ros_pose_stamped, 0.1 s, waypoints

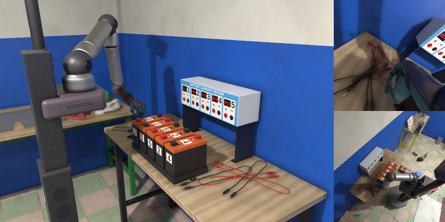R 451 258 947, 6 9 -99, 99 -10 5, 0, tips 18 39 107, 19 51 108, 7 45 63, -10 43 56, -22 42 51. Base. Camera -217 -1179 1502, 49 81 -32, 85 -52 -2
pose: {position: {x: 0.4512, y: 0.2577, z: 0.9474}, orientation: {x: -0.739, y: -0.671, z: -0.052, w: 0.015}}
gripper: {position: 0.0000}
thumb: {thumb_x: 0.0175, thumb_y: 0.0386, thumb_z: 0.1067}
index: {index_x: 0.0192, index_y: 0.0510, index_z: 0.1079}
middle: {middle_x: 0.0067, middle_y: 0.0448, middle_z: 0.0625}
ring: {ring_x: -0.0101, ring_y: 0.0433, ring_z: 0.0558}
little: {little_x: -0.0219, little_y: 0.0418, little_z: 0.0507}
base: {forward: 0.0000, left: 0.0000, turn_left: 0.000}

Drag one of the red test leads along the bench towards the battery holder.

pose: {position: {x: 0.3942, y: 0.2277, z: 0.8665}, orientation: {x: -0.739, y: -0.671, z: -0.051, w: 0.019}}
gripper: {position: 0.0005}
thumb: {thumb_x: 0.0193, thumb_y: 0.0510, thumb_z: 0.0996}
index: {index_x: 0.0221, index_y: 0.0398, index_z: 0.1009}
middle: {middle_x: 0.0067, middle_y: 0.0448, middle_z: 0.0634}
ring: {ring_x: -0.0102, ring_y: 0.0435, ring_z: 0.0556}
little: {little_x: -0.0214, little_y: 0.0414, little_z: 0.0506}
base: {forward: -0.0001, left: -0.0001, turn_left: 0.000}
